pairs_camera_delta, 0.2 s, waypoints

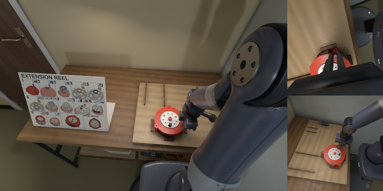R 202 151 682, 1 62 78, -11 78 -62, 14. Base. Camera 1511, 0 -62 -78

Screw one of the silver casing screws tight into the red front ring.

position x=+0 y=+1 z=+0 rotation rx=+0.0 ry=-17.2 rz=-21.5 | base forward=+0 left=+0 turn_left=+0.0
